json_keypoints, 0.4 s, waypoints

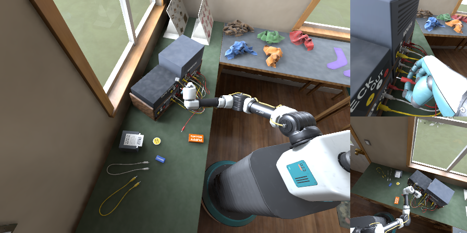R 355 -680 144, 29 -35 -89, -76 -65 0, 1, tips 17 34 106, 19 56 108, 6 45 63, -10 43 56, -22 42 51. Base. Camera 586 -6 1054, -12 -46 -88, -98 20 3
{"arm": {"points": [319.6, -638.4, 251.1, 362.8, -673.3, 144.2, 346.7, -686.8, 144.2], "thumb": [17.3, 34.4, 106.2], "index": [18.8, 56.1, 108.5], "middle": [6.5, 44.7, 62.7], "ring": [-10.5, 42.8, 56.0], "little": [-22.0, 42.0, 50.9]}, "base": [0.0, 0.0, 0.000]}

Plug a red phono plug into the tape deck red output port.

{"arm": {"points": [321.9, -642.6, 250.8, 364.6, -678.6, 144.1, 349.3, -691.5, 144.2], "thumb": [18.0, 38.5, 104.1], "index": [19.6, 51.7, 106.0], "middle": [6.4, 44.0, 63.2], "ring": [-10.2, 42.5, 56.1], "little": [-21.4, 41.3, 51.0]}, "base": [-0.1, 0.2, 0.000]}
